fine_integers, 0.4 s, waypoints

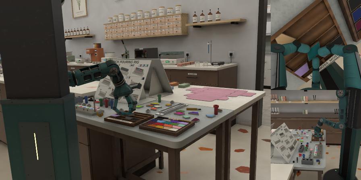R 205 -277 31, -18 -26 -95, -98 13 16, 25, tips 0 -25 137, 13 7 132, -20 11 136. Base. Camera -947 -469 362, 97 13 -18, 13 -99 -5
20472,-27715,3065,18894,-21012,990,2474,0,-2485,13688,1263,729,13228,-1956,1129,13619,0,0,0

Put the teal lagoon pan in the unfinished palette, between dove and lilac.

20427,-27626,2292,18994,-20938,1000,1025,0,-1803,13329,1265,677,13211,-1109,660,13129,-4,0,1
